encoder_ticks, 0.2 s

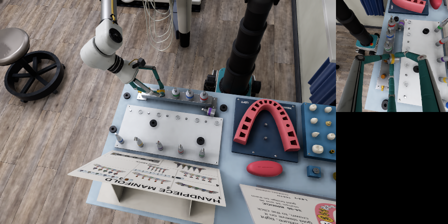R joints 26 67 -31 98 106 -84 39, 448 -345 87, -11 60 -79, 91 -26 -33, 25, tips 0 -16 198, 17 6 198, -20 10 199. Torso joints 490. Base. Camera 905 -147 868, -42 -17 -89, -22 97 -8
2343,2815,1691,3165,3258,1088,2488,25,0,-16,198,17,6,198,-20,10,199,490,0,0,2048

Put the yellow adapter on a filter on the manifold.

2293,2854,1708,3136,3372,1149,2738,10,0,-13,197,7,4,195,-7,4,195,490,0,0,2048
